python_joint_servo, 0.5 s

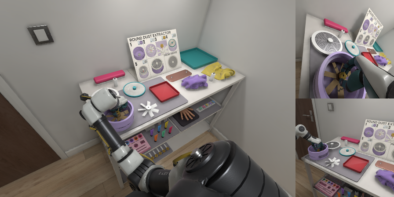R joints 23 0 99 -31 -97 47, 499 -315 864, -1 0 -100, 54 -84 0, 18, tips 15 31 124, 24 63 125, 7 64 125, -10 41 63, -21 40 56. Torso joints 321. Base. Head -47 42. Camera 76 -64 1425, 47 -54 -69, -73 -68 4
arm.servo_j([0.409, -0.006, 1.729, -0.546, -1.686, 0.827])
arm.gripper.move(0.018)
arm.move_thumb(0.015, 0.031, 0.124)
arm.move_index(0.024, 0.063, 0.125)
arm.move_middle(0.007, 0.064, 0.125)
arm.move_ring(-0.010, 0.041, 0.063)
arm.move_little(-0.021, 0.040, 0.056)
torso.move(0.321)
base.move(0.000, 0.000, 0.000)
head.move(-0.817, 0.728)

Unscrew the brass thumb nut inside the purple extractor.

arm.servo_j([0.294, 0.215, 1.932, 0.006, -1.562, 0.342])
arm.gripper.move(0.002)
arm.move_thumb(0.016, 0.047, 0.119)
arm.move_index(0.023, 0.053, 0.122)
arm.move_middle(0.006, 0.058, 0.122)
arm.move_ring(-0.010, 0.041, 0.057)
arm.move_little(-0.021, 0.041, 0.053)
head.move(-0.814, 0.728)
